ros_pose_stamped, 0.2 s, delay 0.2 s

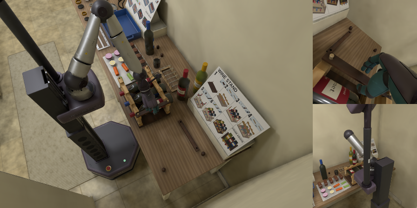R 388 -197 170, 1 1 -100, 1 -100 -1, 36, tips 15 21 124, 23 72 126, 6 73 125, -10 41 64, -22 40 58. Base. Camera 165 -731 1255, 20 44 -87, 89 -45 -2
pose: {position: {x: 0.3882, y: -0.1966, z: 0.1697}, orientation: {x: -1.000, y: -0.006, z: -0.004, w: 0.007}}
gripper: {position: 0.0364}
thumb: {thumb_x: 0.0154, thumb_y: 0.0211, thumb_z: 0.1245}
index: {index_x: 0.0234, index_y: 0.0722, index_z: 0.1257}
middle: {middle_x: 0.0065, middle_y: 0.0728, middle_z: 0.1253}
ring: {ring_x: -0.0101, ring_y: 0.0408, ring_z: 0.0641}
little: {little_x: -0.0221, little_y: 0.0400, little_z: 0.0579}
base: {forward: 0.0000, left: 0.0000, turn_left: 0.000}

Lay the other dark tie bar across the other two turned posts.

pose: {position: {x: 0.3886, y: -0.1970, z: 0.1788}, orientation: {x: -1.000, y: -0.006, z: -0.004, w: 0.007}}
gripper: {position: 0.0378}
thumb: {thumb_x: 0.0154, thumb_y: 0.0201, thumb_z: 0.1244}
index: {index_x: 0.0234, index_y: 0.0732, index_z: 0.1257}
middle: {middle_x: 0.0064, middle_y: 0.0731, middle_z: 0.1253}
ring: {ring_x: -0.0101, ring_y: 0.0398, ring_z: 0.0664}
little: {little_x: -0.0215, little_y: 0.0390, little_z: 0.0596}
base: {forward: 0.0000, left: -0.0001, turn_left: 0.000}
